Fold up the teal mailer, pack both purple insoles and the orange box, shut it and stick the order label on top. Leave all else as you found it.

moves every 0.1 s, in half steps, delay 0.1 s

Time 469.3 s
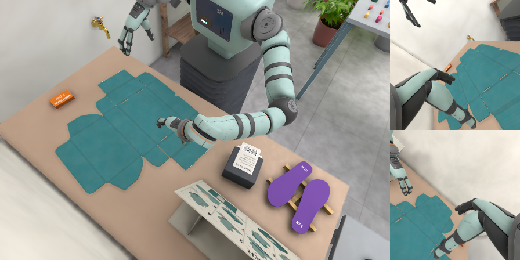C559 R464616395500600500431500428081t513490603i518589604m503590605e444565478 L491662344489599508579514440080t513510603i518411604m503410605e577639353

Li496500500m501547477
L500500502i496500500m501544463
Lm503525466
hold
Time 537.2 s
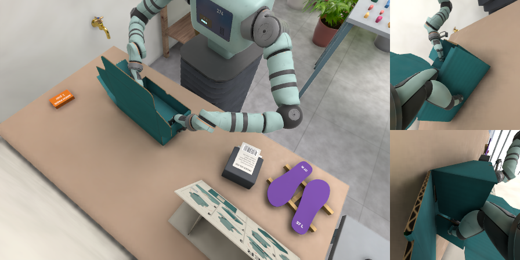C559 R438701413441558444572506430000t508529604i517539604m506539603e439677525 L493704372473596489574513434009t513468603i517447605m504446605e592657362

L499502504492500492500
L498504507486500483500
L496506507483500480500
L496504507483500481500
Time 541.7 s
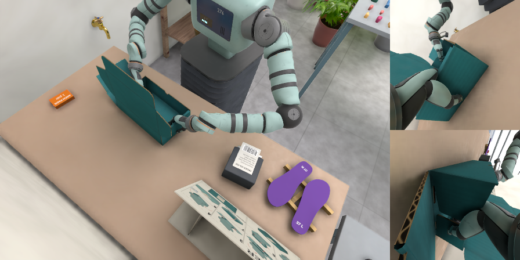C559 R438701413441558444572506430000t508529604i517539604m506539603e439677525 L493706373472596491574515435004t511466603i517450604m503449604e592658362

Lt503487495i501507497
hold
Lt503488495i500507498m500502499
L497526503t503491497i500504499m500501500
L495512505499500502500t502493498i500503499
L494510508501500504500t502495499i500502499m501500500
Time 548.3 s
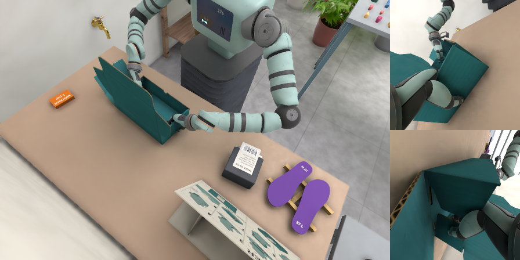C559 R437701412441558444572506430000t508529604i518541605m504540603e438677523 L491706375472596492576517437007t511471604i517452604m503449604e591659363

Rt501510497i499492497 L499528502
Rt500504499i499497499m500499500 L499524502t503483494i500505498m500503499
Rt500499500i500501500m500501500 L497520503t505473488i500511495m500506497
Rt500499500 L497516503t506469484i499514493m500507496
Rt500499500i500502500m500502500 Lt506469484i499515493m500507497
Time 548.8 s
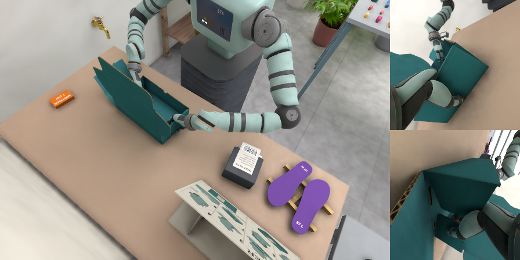C559 R437701412441558444572506431002t507527604i518541605m504541603e438677523 L491706375472596492576516437004t511469604i518453604m503451604e591659362

R499498502501500498500t500498500i500503500m500503500
R504480509512498489500t500496500i500505500m500506501
R511458518522494480500t503490499i500514500m500513501
R510446522525492475500t504487499i500518500m500515501 Lm501507497
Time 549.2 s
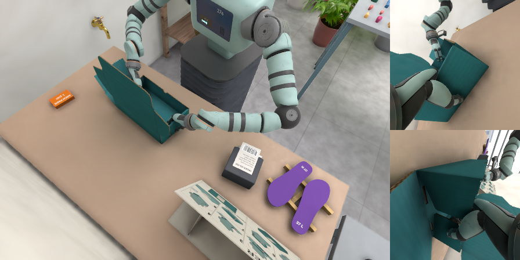C559 R437698413445564447573506432009t508524605i518545605m504545604e435674523 L491706375472596491576516437004t511469604i518453604m503451604e591659362

R506444523526494473500t504485500i500520501m500517501
R499442523525496469500t502483500i500520500m500518501
R493438522523496468500t501489500m500517500e461430493
R487436522521498466500t501495500m500511500
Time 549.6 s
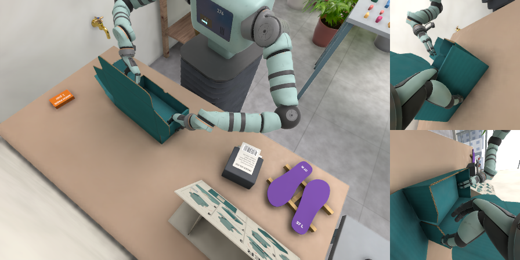C559 R439686419462583459577503436049t512506604i518569605m504566605e424658521 L491706375472596491576516437004t512469604i518453604m503451604e591659362

R481436523518498465500m500506500
R468440528514498466500
R456448538510498465500
R438468550502498467500
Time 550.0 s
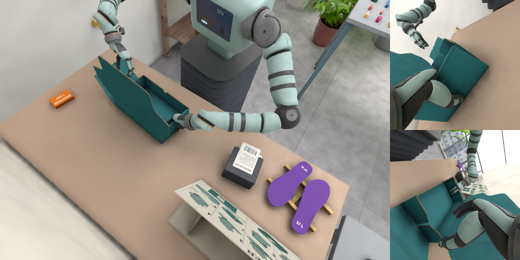C559 R435674424482593468577493437058t512504604i518574605m504574605e418645522 L491706375472596491576516437004t512469604i518453604m504451604e591659362

R422490562497498470500
R414504568491498473500
R412514569488500476500
R413526566488500478500
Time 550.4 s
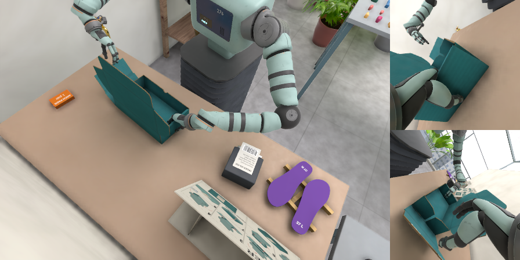C559 R418670439507593465574471439058t512504604i518574605m504575605e420642532 L491706375472596491576516437004t512469604i518453604m504451604e591659362

R422538560487500479500e517548504
R450566539484500477500e527584483
R481592515487500479500e536598469
R512582491490500486500e532578470
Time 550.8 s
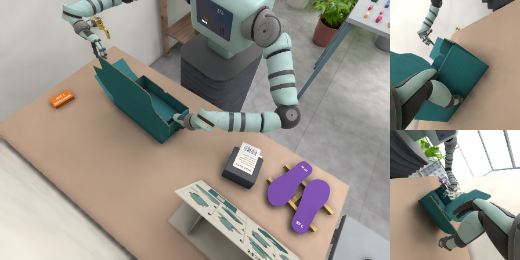C559 R405680449523586454567452444058t512504604i518574605m504575605e425653534 L491706375472596491576516437004t512469604i518453604m504451604e591659362

R535556473494500493500
R548522462497500495500
R556494458495502495500
R555484456492502494500
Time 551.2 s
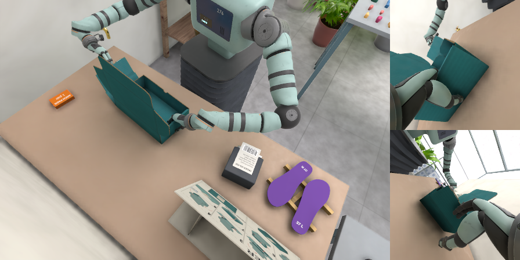C559 R411689444528582450564445446058t512504604i518574605m504575605e430666529 L491706375472596491576516437004t512469604i518453604m504451604e591659362

R552484459490502492500
R553490456489502490500
R557496455487502491500
R557504455488502493500
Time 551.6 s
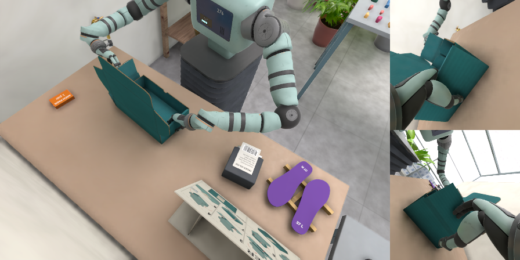C559 R425686433532576443560437450058t512504604i518574605m504575605e434671527 L491706375472596491576516437004t512469604i518453604m504451604e591659362

R553510456492502494500
R548510462500502500500i500501500
R543506467506502509500
R536508471512500516500i500503501
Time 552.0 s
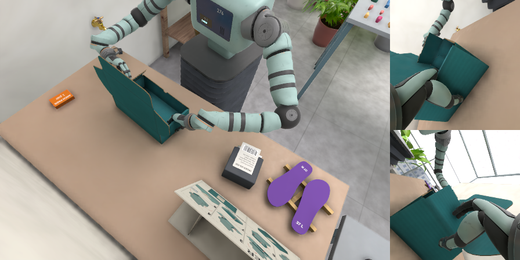C559 R436687423532574440558435451057t512504604i518572605m504575605e439677523 L491706375472596491576516437004t512469604i518453604m504451604e591659362

R531516474515500519500i500504501
R522522482515500519500
R514520488514500517500i500502500
R507514494509500512500
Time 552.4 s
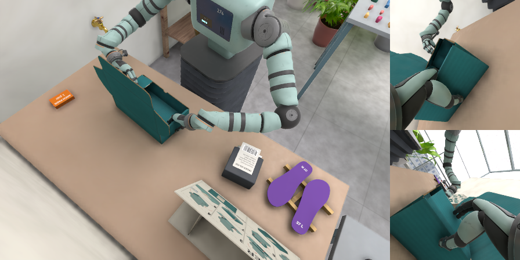C559 R441690419523582447565447445059t512504604i518576606m504575605e437676520 L491706375472596491576516437004t512469604i518453604m504451604e591659362

hold
Ri500499500
hold
R500504500502500501500t500504500m500497500
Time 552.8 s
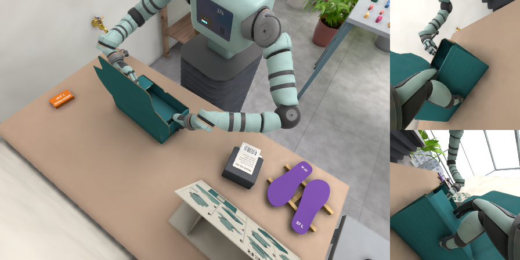C559 R442691418519585451567453443060t512504604i517577606m504575605e436675520 L491706375472596491576516437004t512469604i518453604m504451604e591659362

R500510498508500508500t500506500i500496500m500495500
R499518494515502519500m500495500
R501522494520502522500t500499500i500496500m500495500
R501522494520502522500t500501500i501500500m499500500
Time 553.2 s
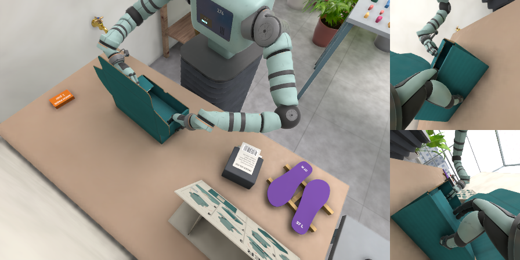C559 R442693418512589456570461440054t512507604i517575605m504572605e434673519 L491706375472596491576516437004t512469604i518453604m504451604e591659362

R499520496517502520500t501508500i500497500m500499500
R498516499515500519500
R498514500515500519500t501508500i500496500m500497500
R500516502514500517500t500506500i500495500m500496500
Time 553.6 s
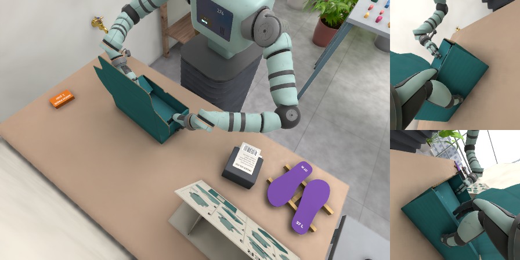C559 R441697418496595470575483436048t513511604i518573605m503570605e430669516 L491706375472596491576516437004t512469604i518453604m504451604e591659362

R500516502514500515500t500505500i500495500m500495500
R499516502513500513500t500505500i500495500
R496516501513500513500t500506500i500496500m500496500
R497516503512500514500t500506499i500496500m500496499
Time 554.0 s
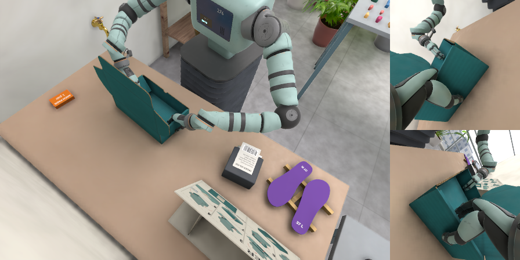C559 R441700418485597480576498435040t513515605i517568605m503566605e428667513 L491706375472596491576516437004t512469604i518453604m504451604e591659362

R495516505509500512500t500505499i500496500m500496499
R491516506506500509500t500505499i500495500m500496500
Rt501504499
Rt501504499m500497500
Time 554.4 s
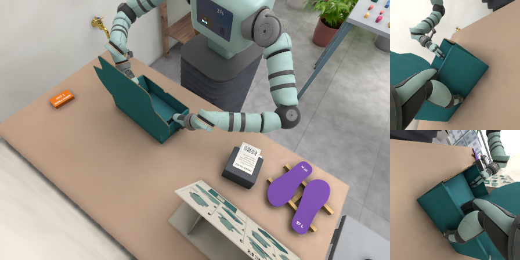C559 R439703419477596485575508435031t513521604i517564605m503562605e427665511 L491706375472596491576516437004t512469604i518453604m504451604e591659362

Rt500503500i500497500
Rt500504500i500496500m500497500
Rt500505500i500496499m500497500
Rt500506499i500494499m500496500
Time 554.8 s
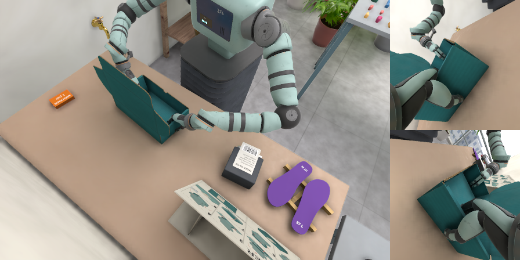C559 R439703420477596485575508435026t513523604i517562605m503561605e427665511 L491706375472596491576516437004t512469604i518453604m504451604e591659362

Rt501508498i500494499m500495499
Rt501509498i500494499m500495499
Rt501510498i500493499m500495499
Rt501512497
Rt501513496i500492498m500494498
Rt501515496i500491498m500493498
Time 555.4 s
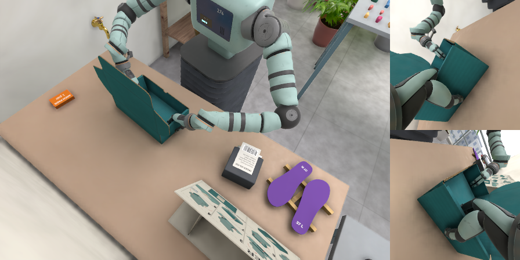C559 R439703420477596485575508435023t513524604i518560605m503559605e427665511 L491706375472596491576516437004t512469604i518453604m504451604e591659362

R499502502497500495500
R495500505490500486500t501517495i499490498
R493498506483500480500t502518494i499490497m501493498
R493498506483500480500t502518494i499488497m501492498
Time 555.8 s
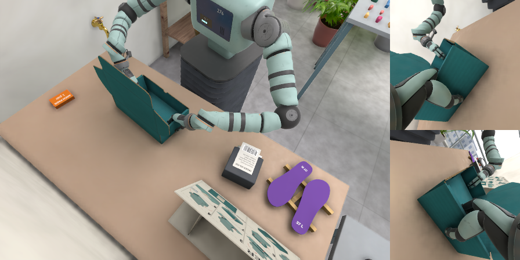C559 R439703420484597480576499435020t513526604i518559605m503558605e428666513 L491706375472596491576516437004t512469604i518453604m504451604e591659362

R493498506486500485500t502518493i500487497m501490497
R495500503492500492500t502518493
R497500503497500497500t502518493i500485496m500488496
Rt502518493i499484495m500487495
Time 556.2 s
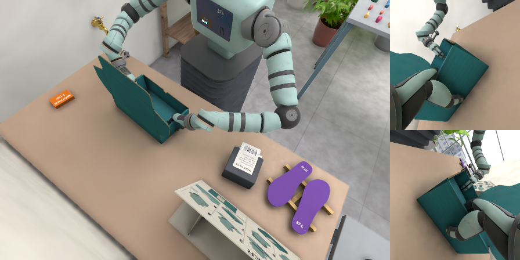C559 R438702420494596472575486435019t513528603i518559605m504559606e430669517 L491706375472596491576516437003t512468604i518453604m504451604e591659362

Rt502519492
Rt502520492i499483495
Rt503521491
Rt503522490i499482494m500486494
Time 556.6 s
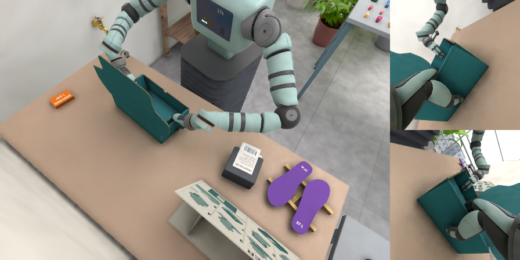C559 R438702421494596472575486435018t513529603i518559605m504559606e430669517 L491706375472596491576516437003t512468604i518453604m504451604e591659362

hold
Rt503524489i499482494m500486495
hold
Rt504525488
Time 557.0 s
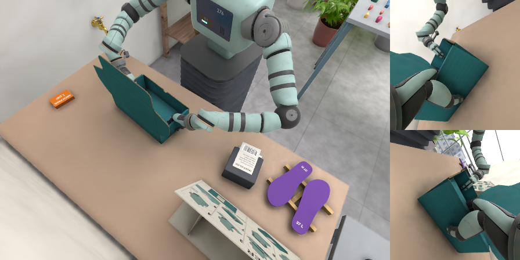C559 R438702421494596472575486435010t513531602i517553604m503553604e430669517 L491706375472596491576516437003t512468604i518453604m504451604e591659362

hold
Rt504524488i501489496m501492496
hold
R505502497505500505500i500489496
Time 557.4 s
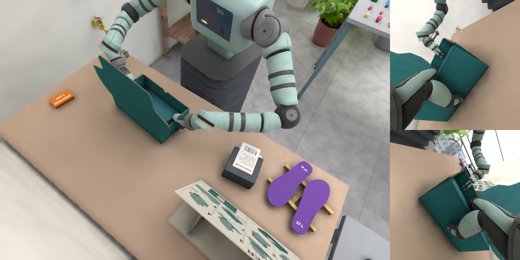C559 R437702421494596472575486435004t513533602i517549603m504550604e430669518 L491706375472596491576517437003t512468604i518453604m504451604e591659363

R507504494514500515500
R509504494517500520500
R509506494518500522500
R507502494506500509500
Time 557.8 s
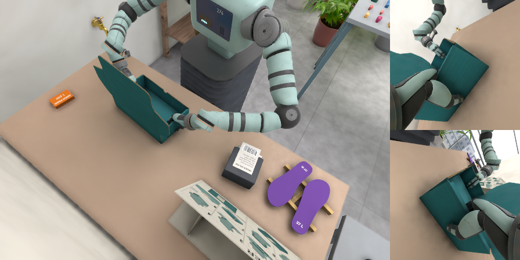C559 R437703421482597482576501435004t514532603i517549603m504549603e428666515 L491706375472596491576516437004t512469604i518453604m504451604e591659362

R505498497491500490500
R502498500485500479500t503526486i500491496m500494498
R500496500483500480500
R500498500487500487500
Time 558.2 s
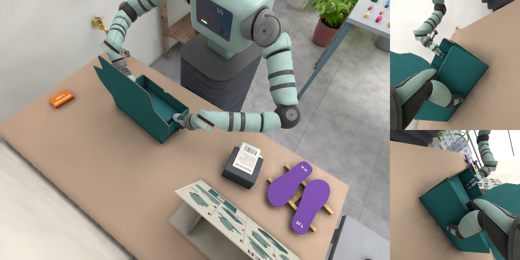C559 R437703421489597476576493435004t513532603i517548603m504549604e428666515 L491706375472596491576516437003t512469604i518453604m504451604e591659362

R502500500494500491500
R504500499
Rt503525487m500492496
hold
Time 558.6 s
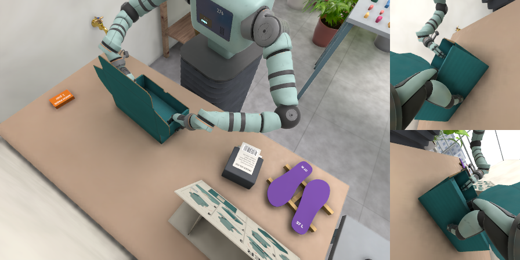C559 R437702421494596472575486435004t513533602i518549604m504550604e429668518 L491706375472596491576516437003t512468604i518453604m504451604e591659363

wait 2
R505512497498500499500
R509522494497500497500
R509524494497500497500
R509528494t504524488i499488495m500493497
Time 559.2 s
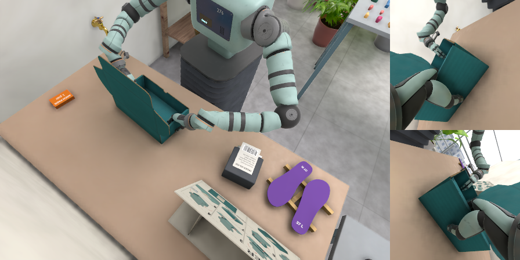C559 R437704421495595471575484435004t512533602i518549603m504549604e430669518 L491706375472596491576516437004t512469604i518453604m504452604e591659362

R507530494 L498516500498500500500
R505526495
R505522495
hold
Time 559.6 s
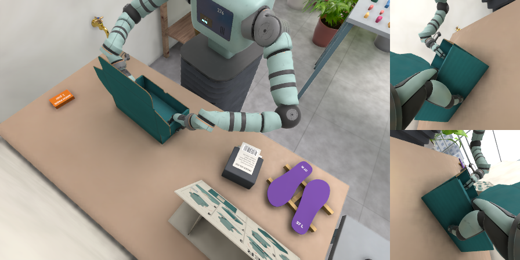C559 R438705421495595470575483435004t510533602i517548603m504549604e431670518 L491706375472596491576516437004t512469604i518453604m504452604e591659362

hold
Rt506522490i500490496m500494498
Rt505516494i500494498m500496499
R505520495t504513496i500496499m500497499
Rt504510496i501498499m500498499
R504520493t504509498i501499500m500499500
Rt504508498i501500500
Rt504507498i500501500
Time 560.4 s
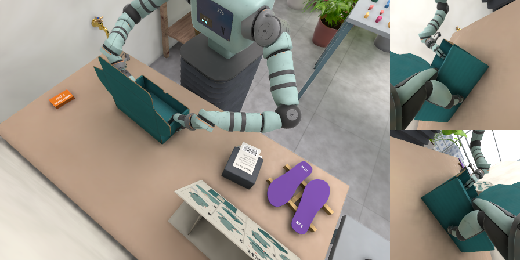C559 R438706420496595470575483436006t510531603i517548603m503549604e431670517 L491706375472596491576516437004t512469604i518453604m504452604e591659362

R505518495t503507498i500501500m501500500
Rt503507498
Ri500501501m500501500
Rt503507499
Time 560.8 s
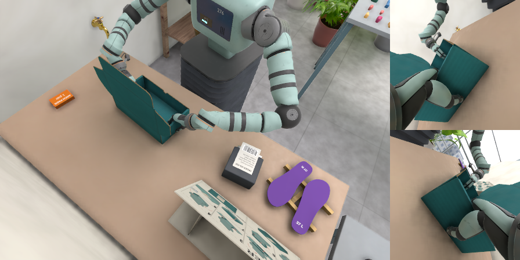C559 R438706420496595470575483436008t510529603i518549603m504549604e431671517 L491706375472596491576516437004t512469604i518453604m504452604e591659362

hold
Rt503506499i500501500
R503518495t503505498i500502500
R503518495500498500500t503504498m500501500
